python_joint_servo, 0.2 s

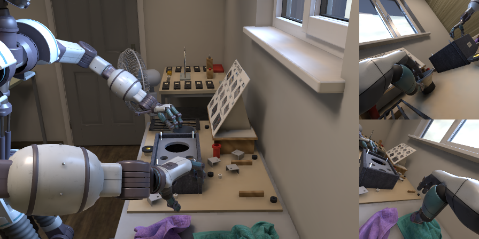R joints 76 79 -84 104 143 -22 -70, 652 -350 1037, 31 34 -89, 59 66 46, 81, tips 21 7 153, 34 109 155, 9 108 155. L joints 41 77 -68 94 28 39 36, 601 398 926, 52 -54 -67, -46 48 -75, 15, tips 22 -41 153, 34 -76 155, 9 -76 154. Torso joints 551. Base. Camera 657 -1186 1588, -2 93 -37, 100 1 -3
right.servo_j([1.323, 1.370, -1.464, 1.816, 2.492, -0.379, -1.227])
right.gripper.move(0.081)
right.move_thumb(0.021, 0.007, 0.153)
right.move_index(0.034, 0.109, 0.155)
right.move_middle(0.009, 0.108, 0.155)
left.servo_j([0.720, 1.344, -1.185, 1.633, 0.493, 0.683, 0.624])
left.gripper.move(0.015)
left.move_thumb(0.022, -0.041, 0.153)
left.move_index(0.034, -0.076, 0.155)
left.move_middle(0.009, -0.076, 0.154)
torso.move(0.551)
base.move(0.000, 0.000, 0.000)

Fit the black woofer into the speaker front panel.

right.move_middle(0.009, 0.109, 0.155)
left.gripper.move(0.008)
left.move_thumb(0.022, -0.045, 0.153)
left.move_index(0.034, -0.072, 0.155)
left.move_middle(0.009, -0.072, 0.154)
